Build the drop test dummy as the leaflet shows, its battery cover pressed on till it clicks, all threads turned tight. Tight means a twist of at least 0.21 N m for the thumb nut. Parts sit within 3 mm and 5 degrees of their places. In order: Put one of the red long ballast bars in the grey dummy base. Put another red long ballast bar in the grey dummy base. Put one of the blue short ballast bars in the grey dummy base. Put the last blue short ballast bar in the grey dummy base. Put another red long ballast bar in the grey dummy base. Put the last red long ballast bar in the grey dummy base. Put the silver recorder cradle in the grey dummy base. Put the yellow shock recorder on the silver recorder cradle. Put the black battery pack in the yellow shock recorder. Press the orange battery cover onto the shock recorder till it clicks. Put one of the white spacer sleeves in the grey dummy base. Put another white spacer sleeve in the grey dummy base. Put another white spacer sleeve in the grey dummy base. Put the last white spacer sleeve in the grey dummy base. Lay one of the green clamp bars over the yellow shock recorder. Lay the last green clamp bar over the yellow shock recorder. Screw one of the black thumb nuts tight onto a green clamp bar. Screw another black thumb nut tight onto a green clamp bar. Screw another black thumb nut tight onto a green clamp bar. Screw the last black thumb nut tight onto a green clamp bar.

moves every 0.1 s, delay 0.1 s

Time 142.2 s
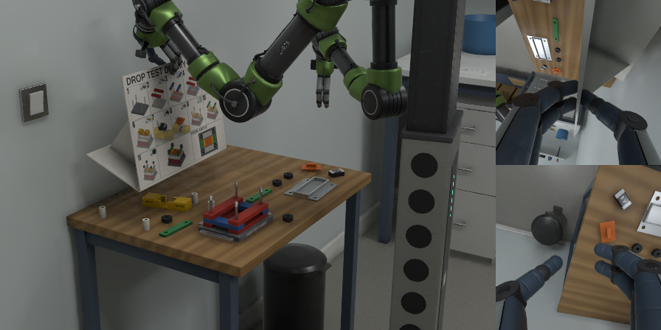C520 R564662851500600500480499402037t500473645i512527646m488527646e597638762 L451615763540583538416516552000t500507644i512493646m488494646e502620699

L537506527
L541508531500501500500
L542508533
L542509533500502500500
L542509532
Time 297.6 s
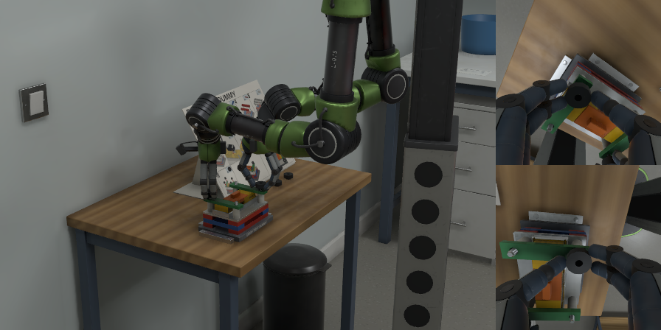C520 R511686729505600499596495471024t500479644i512519645m488520646e597627769 L478686714501600496498504600024t500522644i512480646m488481646e550630652

R500499500500496502500t500527487i500478492m500478492 L500499500501496501500t500474487i500521491m500520491
R501499500500528501500t500524489i500482493m500480492 L501499500501528501500t500477489i500521492m500518492
R501499500500552500500t500521490i500484494m500482493 L501499499500553501500t500480492i500520493m500516494
R501499501500567500500t500519492i500486495m500484494 L501499499500567500500t500481492i500519493m500515494
R501499501500573500500t500517493i500487496m500486495 L501499499501574500500t500482493i500518494m500514495
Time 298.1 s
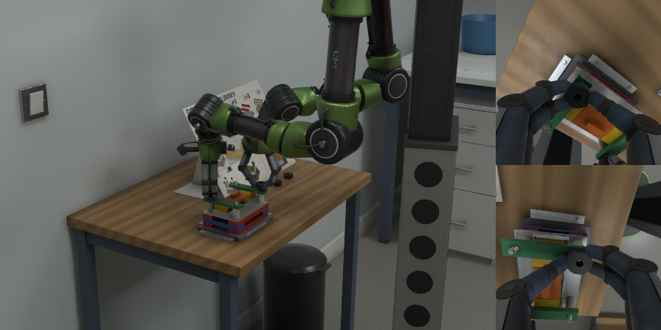C520 R511686729504600498590496458019t500481644i512516645m488518646e598627769 L479686714499600495512505599019t500519643i512482646m488485645e550630652

R501499501501570501500t500516494i500488496m500487495 L501499499501571499500t500482493i500516494m500513495
R501499500501561500500t500515494i500489496 L501498500501561499500t500483494m500512496
R501499500501544500500t500514495m500488496 L501498500501545499500t500484494i500515495m500511496
R501499500501525500500 L501499500501526499500
R501499500501511500500t500513495i500490496 Lt500485494i500514495m500510496
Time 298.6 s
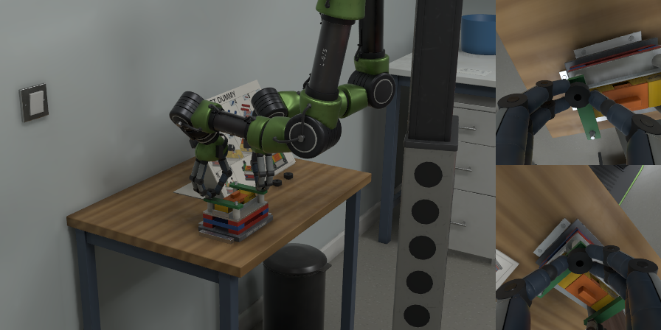C520 R511686729501600496527496404019t500481644i512517646m488518646e588629763 L479686714497600498583504556019t500519644i512482646m488485645e540629659

Rm500489496 Lt500486495m500510497
Rt500513496i500490497 Li500513495m500509497
hold
Lt500487496i500513496
hold
R501499500500493500500t500506498i500495499m500494499 L502499501500493500500t500493498i500506498m500504499
R500500500500479500500t500500499i500499500m500499500 L502500501500480500500t500500499i500501500m500501500
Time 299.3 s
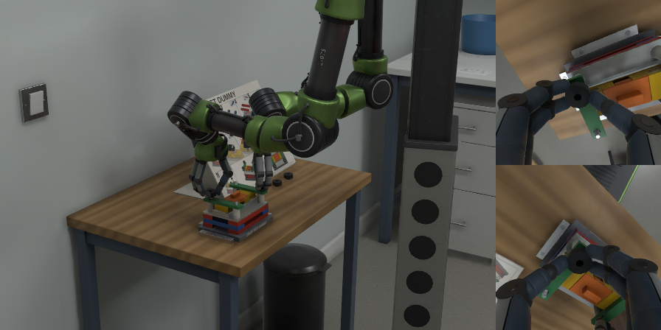C520 R511686729501600497521497402020t500481644i512517646m488518646e586629762 L479686714497600499586503551020t500520644i512482646m488484645e538628660

R500500500500461500500t500498500i500501500m500501500 L501500501500462500500t500501500i500499500m500499500
R500501499500444500500t500498500i500502500m500503500 L501500501500445500500t500503500i500498500m500498500
R500500499499433500500t500497500i500504500m500504500 L500500501500433500500t500503500i500497500m500497500
R501500499500427500500 L500500501500427500500
R500499500500431501500t500503499i500497499m500496499 L500499500500431500500t500497500i500503499m500503499
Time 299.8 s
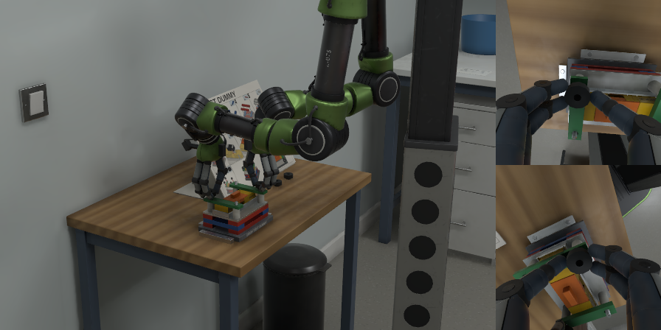C520 R511686729504600497570496429026t500478645i512520646m488521646e592629766 L478686714499600496547504588026t500523644i512479646m488481646e545629655

R500499500500440502500t500515495i500487496m500487496 L500499500501440501500t500486496i500513496m500513496
R500499500499464502500t500500501i500498500m500498500 L500499500501464501500t500475490i500521492m500521492
R500499499499496502500t500503500i500498500m500498500 L501499500501495501500t500474487i500522491m500521491
R501499500499528501500t500514495i500490497m500489497 L501499500501528501500t500476489i500520492m500519492
R501500500500552500500t500524488i500482492m500481492 L501499500500552501500t500479491i500519493m500517493
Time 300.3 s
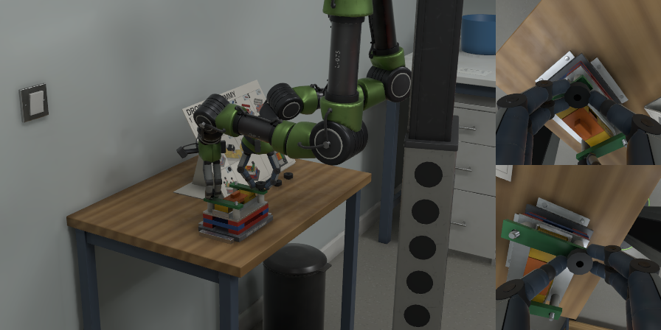C520 R511686729504600500599496491023t500479645i512519646m488520646e601627770 L478686714501600496478504598019t500519643i512482645m488484645e553630650

R501500500500567500500t500521490i500485494m500482493 L501499500500567500500t500481492i500517494m500515494
R501499500500574500500t500520492 L501499499501574500500t500482493m500514495
R501499500501571501500t500518493i500487495m500484494 L502499499501571499500t500483493i500516494
R501499500501561500500i500487496 L502499499501561499500t500484494i500515495m500513495
Rt500509497i500493498m500492498 L501498500t500492497i500508498m500507498
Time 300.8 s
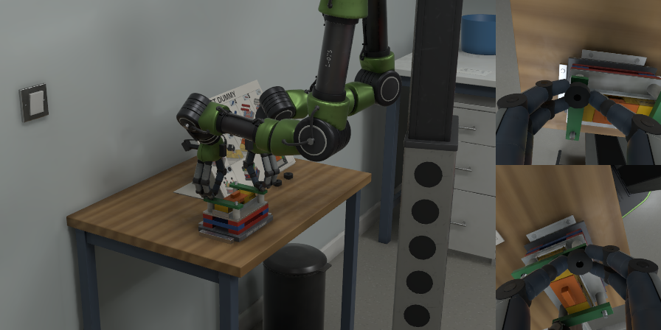C520 R511686729502600496558495418019t500481643i512516645m488518646e591629766 L479686714497600497560504580019t500519643i512482645m488484645e543629656

R500499500501506500500t500500499i500499500m500499500 L501499501500505499500t500499500i500501500m500501500
R500499499501473500500t500499500i500501500m500501500 L501499501500473499500t500501500i500499500m500499500
R500499499500448500500t500498500i500502500m500502500 L501499501500448500500t500502500i500497500m500498500
R500499499500434500500t500498500i500502500m500503500 L500499501500433500500t500503500i500497500m500497500
R500500499500427500500 L500499500500427500500
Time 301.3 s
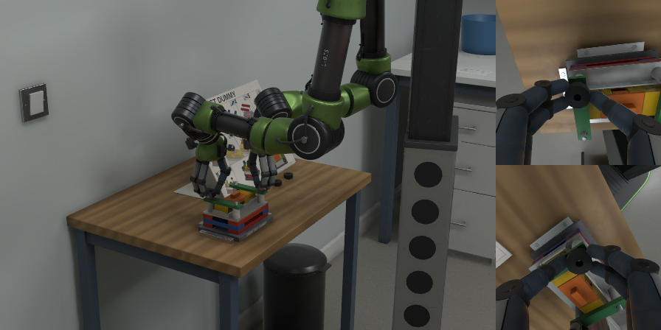C520 R511686729503600497554496416024t500478644i512519646m488520646e590629765 L479686714498600497563504577024t500522644i512480646m488482646e542629657

R500500499500431501500t500502501i500498500m500497500 L500499500501431500500t500498500i500503499m500503499
R500499499500440502500t500514496i500488496m500487496 L501499500501440501500t500486496i500513496m500513496
R500499500t500524489i500480492m500479492 L501499500501464501500t500475490i500521493m500521493
R500499500499496502500t500526487i500479491m500479491 L501500500501495501500t500474487i500521492m500521491
R501499500499528501500t500523489i500481492m500480492 L501499500501528501500t500475488m500520492
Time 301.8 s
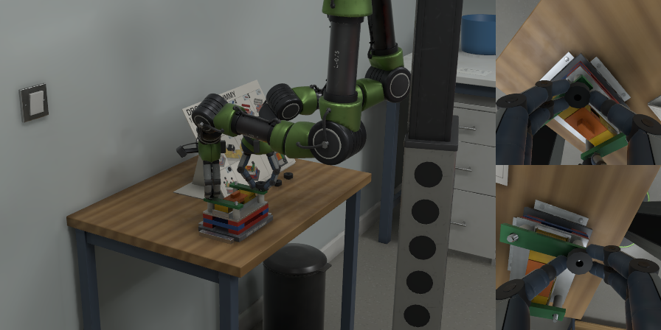C520 R511686729504600500599496490020t500480644i512517645m488518645e601627770 L478686714502600496479504598020t500520643i512482645m488484645e553630650

R501499500500552500500t500521491i500482494m500481493 L501499499500552501500t500478490i500519493m500518493
R501498500500567500500t500520492i500483494m500482493 L501499499500567500500t500480492i500518494m500517494
R501498500501574500500t500519492i500484494 L501499499501574500500t500481492i500517494m500516494
R501498500501571501500i500485494m500483494 L502499499501571499500t500482492i500516494m500515494
R501498500501561500500t500518493i500486495m500484495 L502499499501561499500t500483494i500515495m500514495
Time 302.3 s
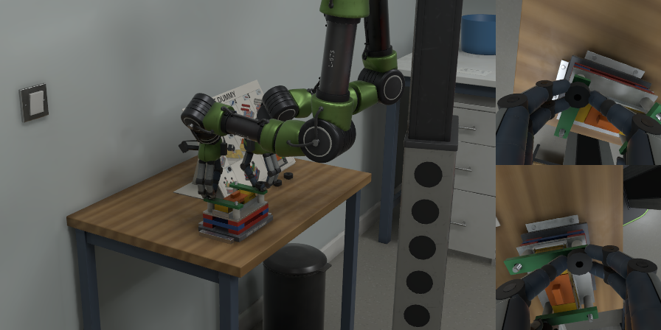C520 R511686729503600497573495432019t500481643i512516645m488518645e594628767 L479686714498600496542505590019t500519643i512482646m488485645e546630655

R501498500501537500500t500509497i500493498m500492498 Lt500491497i500508498m500507498
R501498500501505500500t500501500i500499500m500500499 L501499501500505499500t500499500i500501500m500501500
R500499500501473500500t500499500i500501500m500501500 L501500501500473499500t500501500i500499500m500499500
R500499499500448500500t500498500i500502500m500502500 L501500501500448500500t500502500i500497500m500498500
R500499499500434500500t500498500i500502500m500503500 L500500501500434500500t500503500i500497500m500497500
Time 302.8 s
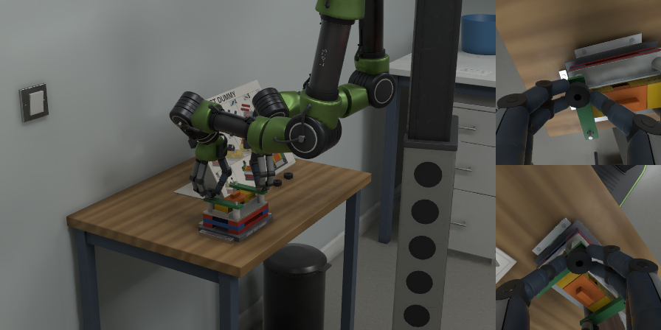C520 R511686729502600496540496409023t500479644i512518646m488519646e589629764 L479686714497600497575504566022t500521644i512481646m488483646e540629658

R501500499500427500500i500501499 L500500500500427500500
R500500500500431501500t500502500i500497499m500497499 L500499500501431500500t500498500i500503499m500503499
R500499500500440502500t500514496i500488497m500487497 L500499500501440501500t500486496i500512497m500513496
Rt500525490i500480493m500479493 L500499500501464501500t500475490i500521493m500521492
R500499500499496502500t500527487i500478491m500479492 L501499500501496501500t500500501i500499501m500500501
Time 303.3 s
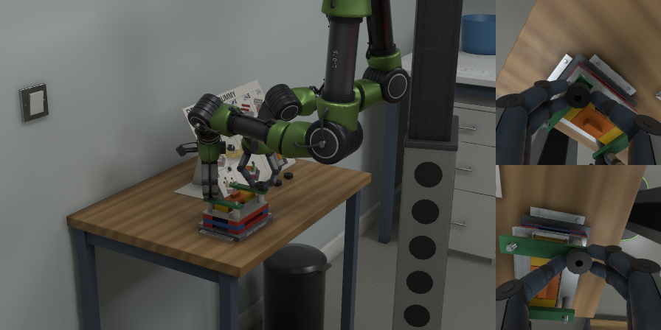C520 R511686729505600500598495479022t500479644i512518646m488518645e599627769 L478686714502600496490504599022t500521644i512481645m488483645e551630651

R501499500500528501500t500525488 L501499500501528501500t500490497i500507498m500507498
R501499500500553500500t500522491i500481493m500483494 L501499499500552501500t500481492i500516494m500515494
R501499500500567500500t500519492i500484494m500484494 L501500500500566500500t500479491
R501499500500574501500t500518493i500485495m500485495 L502499499501573500500t500481492
R501499500501570501500t500517494i500486495m500486495 L502499499501571499500t500483494i500515495m500513496
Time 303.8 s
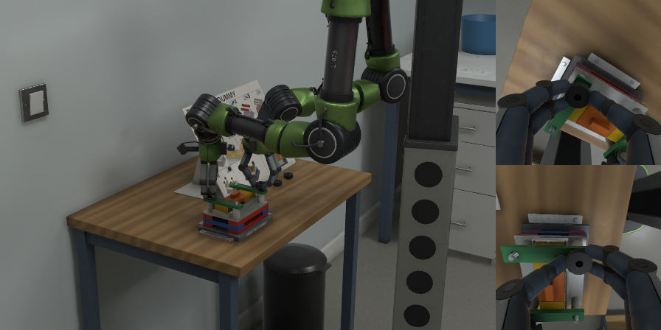C520 R511686729504600498586495449020t500480644i512516646m488517646e596628768 L478686714499600496522505597019t500519644i512482646m488485645e548630653

R501499500501561500500t500516494i500487495m500487495 L502499499501561499500t500485494i500514495
R501499500501537500500t500508497i500493498m500493498 Lt500492498i500507498m500506498
R501499500501506500500t500501500i500499500m500499500 L501499500500505499500t500499500i500501500m500500499
R500499500501473500500t500499500i500501500m500501500 L501499501500473499500t500501500i500499500m500499500
R500499500500448500500t500498500i500502500m500503500 L501499501500448500500t500502500i500497500m500498500
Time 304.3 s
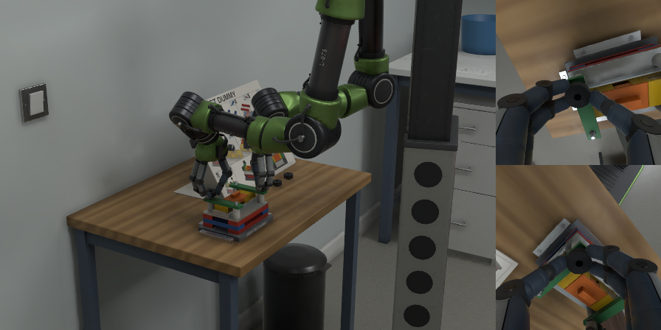C520 R511686729501600496532496405022t500479644i512517646m488518646e588629763 L479686714497600498580504559021t500520644i512481646m488484646e540629659

R500500499500434500500t500497500i500503500m500504500 L500499501500434500500t500503500i500496500m500497500
R501500500500427500500 L500499500500427500500
R500499500500431501500t500502501i500500501m500499501 L500499500501431500500t500497500i500503500m500503500
R500499500500440502500t500502501i500501500 L500500500501440501500t500485496i500513497m500512497
R500499499500457502500t500503501 L500500500501457501500t500475490i500521493m500520493
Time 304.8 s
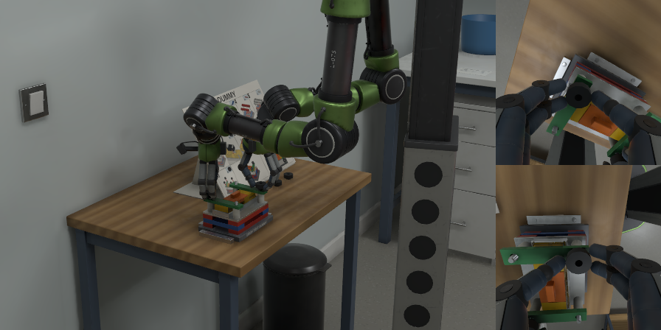C520 R511686729505600499593495463028t500476645i512521647m488521646e598627769 L478686714501600496507504600027t500523644i512478646m488481646e550630652

R500499499500475502500t500503499i500495499m500497499 L500499500501475501500t500474487i500521491m500521491
Rt500513495i500487496m500489496 Lt500477490i500519493m500518493
Rt500517493i500484495m500486495 Lt500481492i500517494m500516494
Rt500511496i500490497m500490497 Lt500487495i500512496m500512496
Rt500509497m500491497 Lt500488497i500511497m500510497
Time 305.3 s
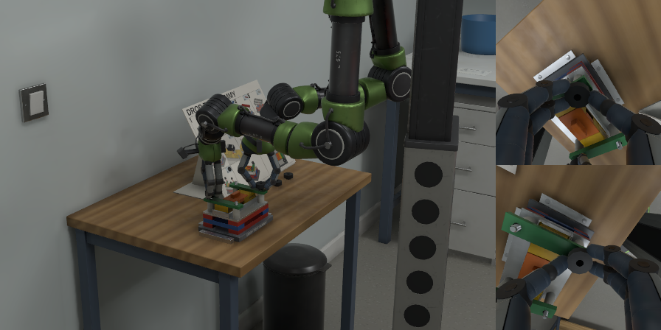C520 R511686729503600501600497501019t500481644i512518646m488518646e602626770 L478686714502600497468503595019t500519644i512482646m488484646e554630650

R500499500499502500500t500507498i500492498m500492498 L500499499500503501500t500487496i500512496m500511496
R501500500500514500500 L500500500500514500500
R501500500500529500500t500507498m500493498 L500500500500529500500t500488495i500511496m500510496
R501500500500548500500t500507498i500493498 L501500500500547500500t500489496i500510497m500509497
R501500501500562500500t500506498i500494498m500494498 L501500499500562500500t500490496i500509497m500508497
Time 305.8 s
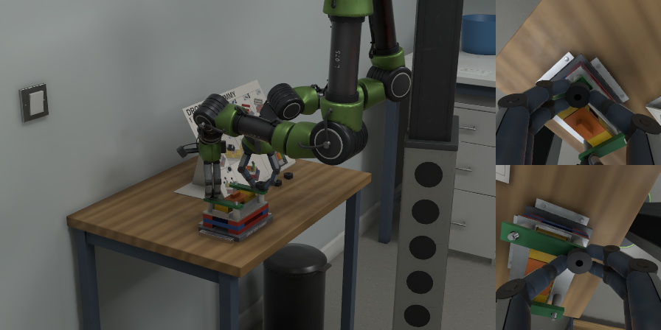C520 R511686729504600499598496482020t500480645i512517646m488517646e601627770 L478686714501600496486504599020t500520644i512482646m488484646e553630650

R501500501500571500500m500495498 L501500499500572500500t500490497
R501500501501573500500 L501500499501574500500m500508498
R501500500501565500500 L501500500501567499500
R501500500501551500500t500505499i500496499m500496499 L501500500501552499500t500492497i500507498m500506498
R501500500501520499500t500502500i500498500m500499500 L501500500500521499500t500497499i500502499m500502499
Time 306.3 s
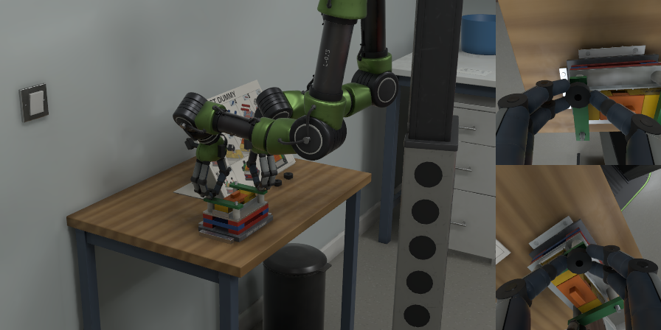C520 R511686729501600496542496410020t500480644i512518646m488517646e590629765 L478686714497600498572504569020t500520644i512482646m488484646e542629657

R501500500501489499500t500499500i500501500m500501500 L501500501500490499500t500501500i500499500m500499500
R500500500500458499500t500498500i500502500m500502500 L501500501500460499500t500502500i500498500m500498500
R500500499500439500500t500496500i500503500m500503500 L500500501500440500500t500503500i500496500m500497500
R501500499500429500500t500496500i500504500m500505500 L500499501500429500500t500503500i500496500m500497500
R501499499500427501500t500499500i500499500m500499500 L501499501500427500500t500502501i500499501m500499501
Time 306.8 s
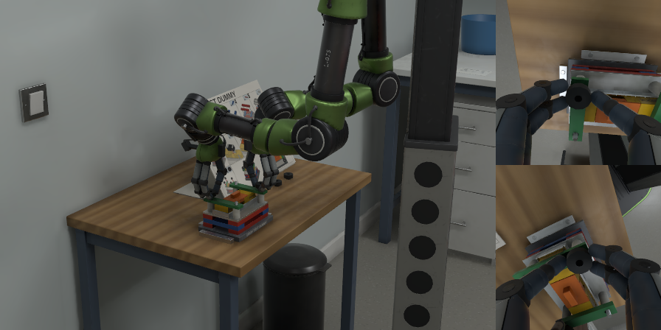C520 R511686729504600497569496428027t500477645i512521647m488520646e591629766 L478686714498600496547504588027t500524645i512479646m488481646e543629656

R500499500500435501500t500509498i500492498m500492498 L501498501501435500500t500490498i500508498m500508498
R499498500499449502500t500502501i500497500m500497500 L501499501501450501500t500478492i500518494m500517494
R499499500499479502500t500500501m500501500 L500499500501480501500t500499500i500502500m500500501
R500499500499511502500t500508497i500494498m500493497 L501499500501512501500t500494498i500504499m500507498
R501500500500541501500t500518493i500486495m500485495 L501499499500541501500t500486495i500511497m500513496
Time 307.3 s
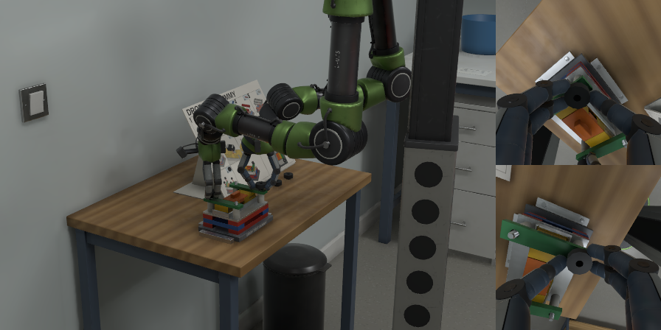C520 R511686729504600500599496490024t500478645i512519646m488520646e601627770 L478686714501600496478504598023t500521644i512481646m488482646e553630650

R500500500500560500500t500518492i500486494m500484494 L501500500500560500500t500486495i500511497
R501499500500571500500t500514494i500489496m500487496 L501500500501571500500t500486495i500511496
R501499500501573500500t500512496i500492498m500490497 L501499500501574500500t500486495
R501498500501566500500m500489497 L501499499501566499500i500511496
R501498500501551500500t500509497i500493498m500492498 L501499500501552499500t500489496i500509497m500509497
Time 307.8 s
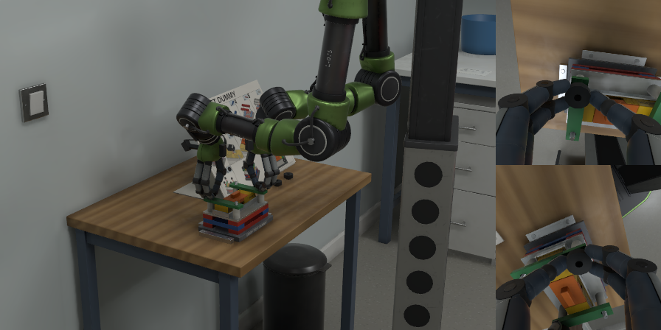C520 R511686729502600496557496418020t500480644i512516646m488518646e593629766 L478686714497600497560505580020t500520644i512482646m488484646e544629656

R501499500501521500500t500503499i500497499m500497499 L501499500500521499500t500496499i500503499m500503499
R500499500501489500500t500499500i500500499m500501500 L501499501500490499500t500501500i500499500m500499500
R500499500500459500500t500498500i500502500m500502500 L501499501500459500500t500502500i500498500m500498500
R500499499500440500500t500497500i500503500m500503500 L500499501500440500500t500503500i500497500m500497500
R500499499500429500500t500497500m500503500 L500499500500429500500t500503500i500496500m500497500
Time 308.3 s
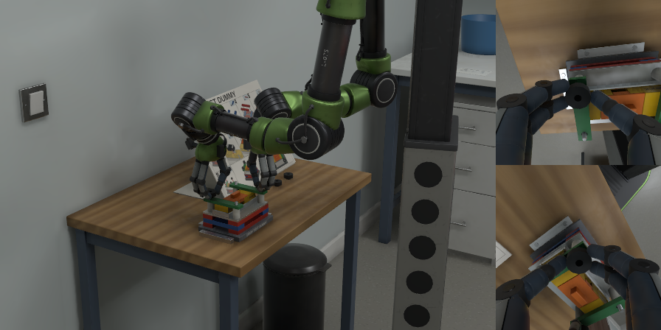C520 R511686729502600497554496416024t500478644i512519646m488520646e589629764 L478686714498600497563504577025t500523644i512481646m488481646e541629658

R500499499500427501500t500498501m500500501 L500499500500427500500t500498501i500501501m500500501
R500499500500435501500t500509498i500492498m500491498 L501499500501435500500m500500501
R500499500500449502500t500521492i500483494m500482494 L501499501501449501500m500499500
R500499500500480502500t500529486i500477491m500477490 L500499500501480501500t500497499i500503499m500504498
R500499500499511501500t500523489i500481493m500481492 L501500500501511501500t500489496i500509497m500512496
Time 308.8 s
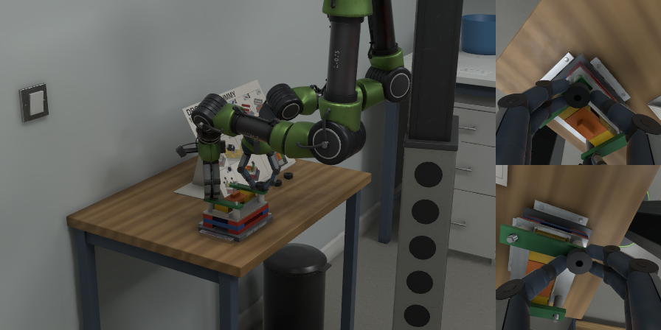C520 R511686729504600500599496490020t500480644i512517645m488518646e600627770 L478686714502600496479504598025t500522645i512481647m488480647e552630651

R500499500499541500500t500520492i500483494 L501500499500542501500t500485494i500512496m500514496
R501499500500560500500t500518493i500486495m500483494 L501500500500561501500t500490496i500507497m500509497
R501499500501571501500t500517494i500487495m500484494 L502499500500571500500t500490497i500507498m500509498
R501499500501574501500t500516494i500488496m500485495 L502499499501573499500
R501499500501567501500t500515495i500489496m500486495 L502499499501566499500t500489496i500508497m500510497
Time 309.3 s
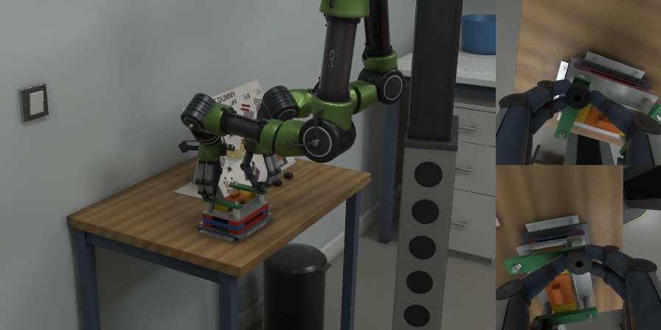C520 R511686729503600497573495432019t500480644i512516645m488518646e595628768 L478686714498600496542505590021t500520644i512483646m488482646e547630654

R501499500501552500500t500511496i500492497m500490496 L501499499501552499500t500491497i500506498m500508497
R500499500501521500500t500504499i500497499m500496499 L501499500500521499500t500497499i500502499m500503499
R500499500501489500500t500499500i500501500m500501500 L501499500500489499500t500501500i500499500m500499500
R500499500500459500500t500498500i500502500m500502500 L501499500500458499500t500502500i500498500m500498500
R500499499500440500500t500497500i500502500m500503500 L501499500500440500500t500503500i500496500m500497500
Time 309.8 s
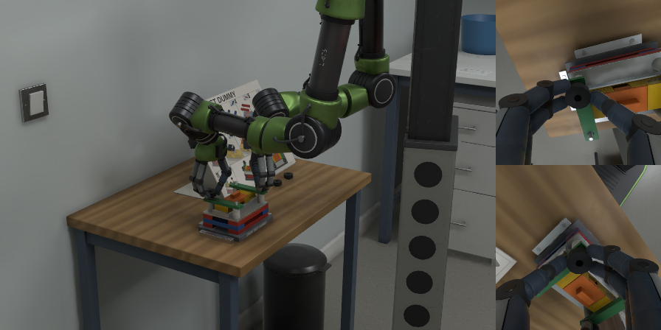C520 R511686729501600497540496408023t500479644i512518646m488519646e588629763 L478686714497600498575504566023t500522645i512482646m488481647e540629659

R500499499500430500500t500497500i500502500m500503500 L501500500500429500500t500504500i500496500m500496500
R500499499500427501500t500502501m500499500 L500499500500427500500t500498501i500499501m500501500
R500499500500435501500t500502501i500501500 L500499501501434500500i500499501
R500499500500449502500 L500499501501449501500
R500499500500480502500t500503500i500498500m500498500 L500499501501480501500t500497499i500503499m500502499
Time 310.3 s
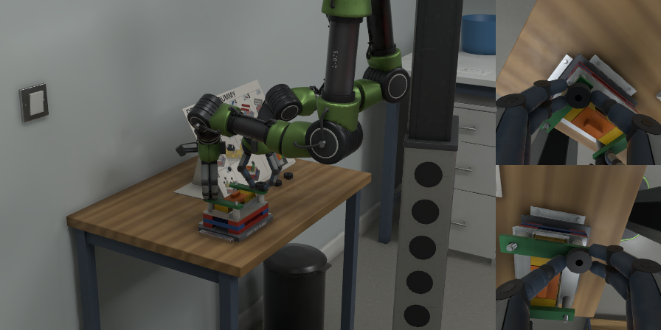C520 R511686729505600500598495479025t500478645i512521646m488520646e599627769 L478686714502600496490504599026t500522646i512479647m488480646e550630652

R501500500500511501500t500513495i500489497m500489497 L501500500501512501500t500488495i500511496m500510497
R501500500500542500500t500520491i500483494m500484494 L501499499500542501500t500482492i500517494m500515495
R501500501500561500500t500514494i500489496m500489496 L501499499500560501500t500487495i500512497m500510497
R501500501500571501500t500513495i500489497 L501499499501571500500
R501499501501573501500 L501499499501573500500
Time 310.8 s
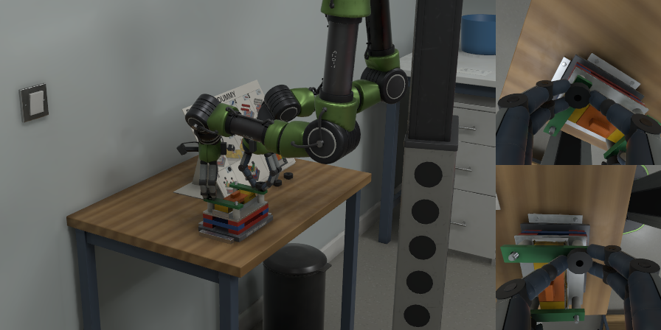C520 R511686729504600498585495448020t500481644i512518645m488517646e597628769 L478686714499600496522505597020t500520644i512482646m488484645e549630653

R502499500501565500500t500514495i500488497m500488496 L501499499501566499500t500488496i500509497m500507498
R501499500501553500500i500488496 L501499500501554499500t500489497
R501499500501534500500m500489496 L501499500500534499500t500490497i500508497m500506498
Rt500513496i500489497m500490497 L501499500500518499500
Rt500512496 Lt500491497i500507497m500505498
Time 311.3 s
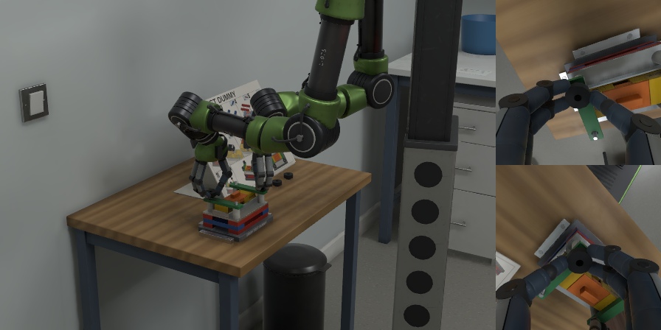C520 R511686729501600496524496403020t500481644i512518646m488517646e587629763 L478686714497600498585503553020t500520645i512482646m488484646e539629659

Ri500490497m500491497 Li500507498
Rt500511496 Lt500492498m500505499
R501499500500500500500t500510497i500491497m500492497 Lt500491497
R501500500500493500500t500505499i500496499m500496499 L501499500500492500500t500496499i500504499m500503499
R500500500500480500500t500501500i500499500m500499500 L501500500500479500500t500500499i500501500m500500499
R500501500500462500500t500499500i500501500m500502500 L501500501500462500500t500502500i500499500m500499500
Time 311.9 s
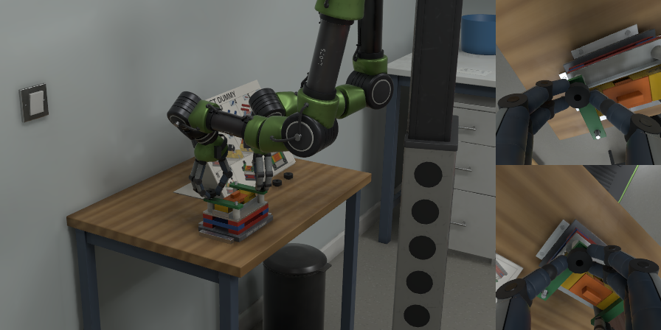C520 R511686729501600497523496403021t500480645i512519646m488517646e586629762 L478686714497600498586503552021t500520645i512481646m488483646e538628660

R500501499500444500500t500497500i500502500m500503500 L501500501500445500500t500502500i500497500m500497500
R501501499500433500500t500496500i500503500m500504500 L500500501500433500500t500503500i500496500m500496500
R501500499500427501500t500496500i500503500m500504500 L500499500500427500500t500503500i500496500
R500499500499430501500t500503500i500497500m500498500 L500499500500431501500t500496499i500504499m500503499
R500498500499440502500t500514496i500488497m500489497 L501499500501440501500t500485495i500514496m500512497
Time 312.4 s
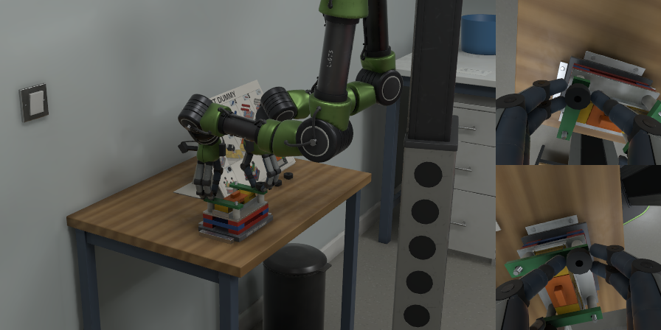C520 R511687729505600498583495444029t500476645i512522647m488521646e595628768 L478686714500600496527504596029t500524645i512478646m488479646e547630654

Rt500524490i500480493m500480493 L501499501501464501500t500499501i500503500m500501501
R500499500500495502500t500526487i500479491m500478491 L500499500501495501500t500497500i500502500m500501500
R500499500500527501500t500521491i500485494m500482493 L501499500500528501500t500486495i500510497m500510497
R501499500500552500500t500518493i500487495m500484494 L501500499500552501500t500480491i500515494m500515494
R501499500500567500500t500515495i500490497m500486496 L502500500500567500500t500486494i500512495m500510496
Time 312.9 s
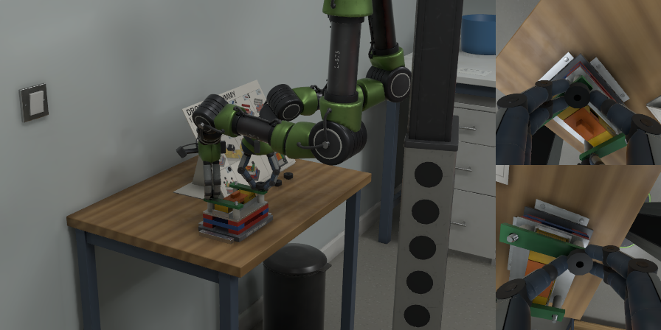C520 R511687729504600500598496482018t500482644i512516645m488518646e600627770 L478686714501600496487504599022t500520645i512481646m488483646e552630651

R501498500500574501500t500514495m500487496 L502499499501574500500t500485494i500514495m500511496
R501498500501570501500t500511496i500493498m500489497 L502499499501571499500t500484494i500514495m500512496
R501499500501561500500m500489496 L501499499501561499500i500515495
R501499500501537500500t500506498i500496499m500494498 Lt500492497i500508498m500506498
R500499499501505500500t500501500i500499500m500499500 L501499500500505499500t500500499i500500501m500499500
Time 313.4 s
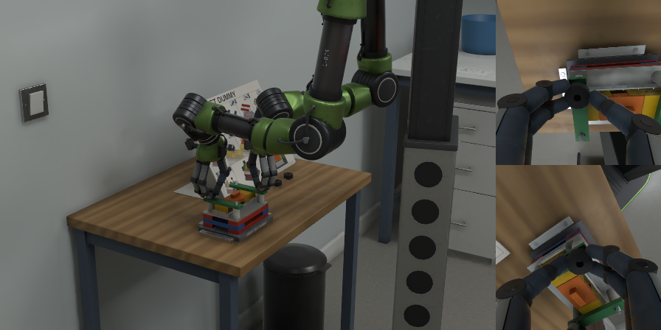C520 R511687729501600496543496410019t500481644i512517646m488518646e589629764 L479686714497600497573504569020t500519644i512482646m488484645e541629658

R500499499501472500500t500499500i500501500m500501500 L501499501500473500500t500501500i500498500m500498500
R500499499500447500500t500497500i500502500m500502500 L501499501500448500500t500502500i500497500m500497500
R500499499500433500500t500497500i500503500m500504500 L500499501500434500500t500502500i500497499m500497500
R500500499500427500500t500497500i500503500m500504500 L500499500500427500500t500502500
R500499499500431501500t500506499i500494499m500494499 L500499500501431500500t500497500i500504499m500502500
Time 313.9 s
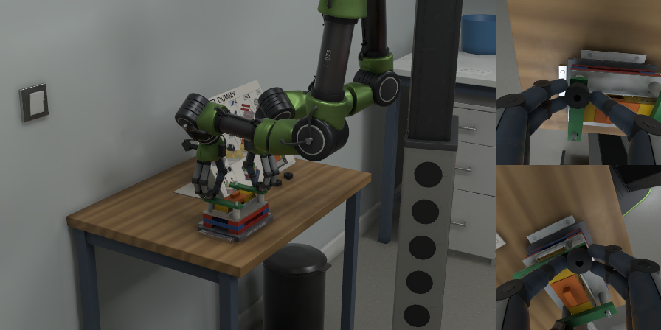C520 R511686729503600497570496428026t500477645i512520646m488520646e593629767 L478686714498600496547504588026t500522644i512479646m488480646e545629655

R500499500500440501500t500517495i500486496m500485496 L500499500501440501500t500485496i500513497m500512497
R500499500500464502500t500526489i500478492m500477492 L500499500501464501500t500475489i500521493m500520493
R500499500500495502500t500524489m500480492 L500499500501496501500t500474487i500521492m500521492
R501499500500527501500t500520491i500483493m500482493 L501499500501528501500t500475488i500521492m500519493
R501499501499552500500t500516494i500486495m500485495 L501499499500552501500t500478490i500520492m500517493
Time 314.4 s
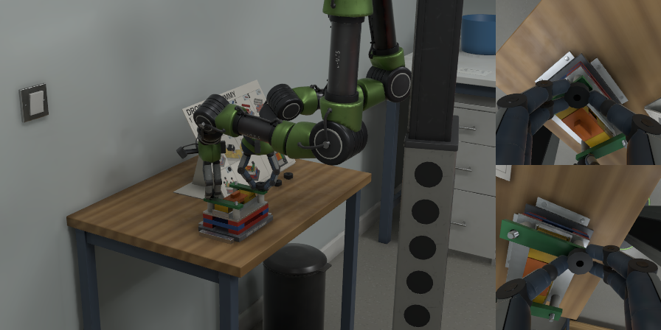C520 R511686729504600500599496490018t500482644i512517646m488517646e601627770 L478686715501600496478504598019t500519643i512482645m488484645e553630650

R501499501500567500500t500511496i500491497m500490497 L501499499500567500500t500479491i500519493m500515494
R501499501500574500500t500508498i500494498m500492498 L501499499501574500500t500480492i500518494m500514495
R501499500501570501500t500507498m500492498 L501499499501571499500t500481492i500517494
R501499500501560500500 L501499499501561499500i500516494m500513495
R501499500t500504499i500496499m500496499 L501499500t500490497i500508497m500507498
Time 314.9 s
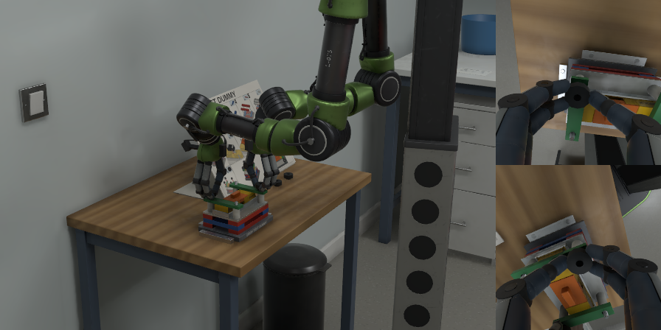C520 R511686729502600496557495418020t500481644i512517646m488518646e591629765 L479686714497600496560505580019t500519643i512482646m488484645e543629656

R501499500501505500500t500501500i500499500m500500499 L501499500501506499500t500499500i500501500m500500501
R500499499500472500500t500499500i500501500m500501500 L501499501500474499500t500501500i500499500m500499500
R500500499500447500500t500497500i500502500m500502500 L500500501500449500500t500502500i500497500m500497500
R500500499500433500500t500496500i500503500m500504500 L500500501500434500500t500502499i500497500
R501500499500427500500i500503500m500504500 L500500500500427500500
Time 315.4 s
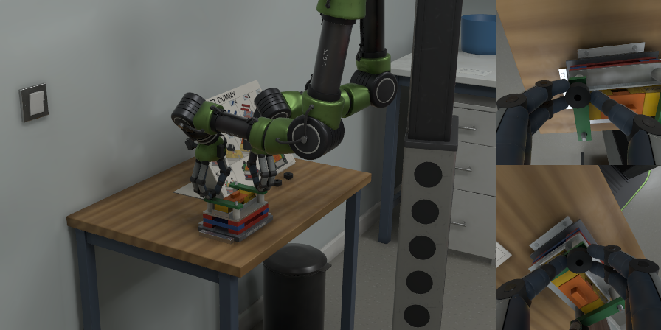C520 R511686729502600497554496416024t500478645i512519646m488519647e590629765 L478686714498600497563504577024t500522644i512481646m488482646e542629657

R500499499500430501500t500503499i500497499m500496499 L501499500501431500500t500498500i500502500m500503500
R500498499500440502500t500514496i500489497m500487497 L501499500501440501500t500486497i500512497m500512497
R499499500t500524490i500481493m500479493 L501499501501464501500t500475491i500520493m500520493
R500499500499496502500t500527487i500479491m500478491 L500499500501496501500t500473487i500521491m500521491
R500499500499528501500t500523490i500483493m500480492 L501499500501528501500t500475488i500520492
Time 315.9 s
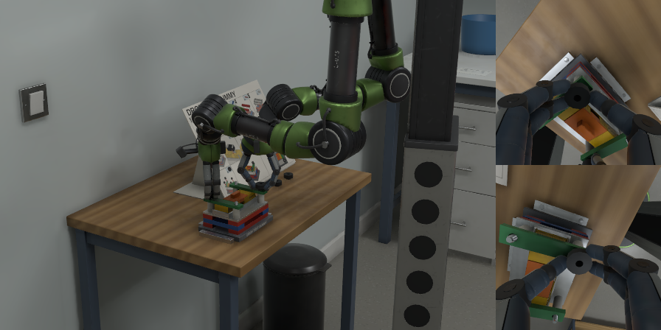C520 R511687729504600500599496490020t500480644i512517645m488518646e601627770 L478686714501600496479504598021t500520644i512482645m488483646e552630651

R501499500500552500500t500519492i500485495m500482493 L501499499500552501500t500478491i500519493m500519493
R501498500500566500500t500517493i500487495m500484494 L501499499500567500500t500480492i500517494m500516494
R501498500501573501500t500516494i500488496m500485494 L501499499501574500500t500482492i500516494m500515494
R501498500501570501500t500515495i500489497m500486495 L501499499501571499500t500482493i500515495m500514495
R501498500501561500500t500514495i500490497 L501499499501561499500t500484494i500514495m500513495
